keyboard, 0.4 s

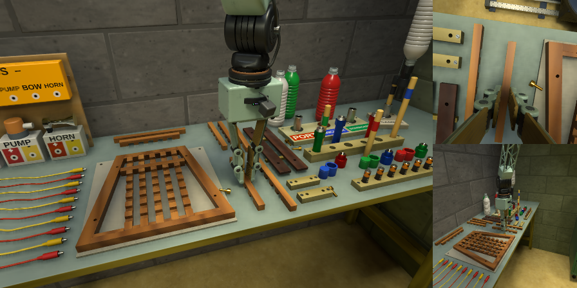R 68 393 535, 0 100 0, -96 0 -27, 15. Base. Camera 429, -1 50 87, 100 2 0

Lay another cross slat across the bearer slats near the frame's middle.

> a1 r19 x15
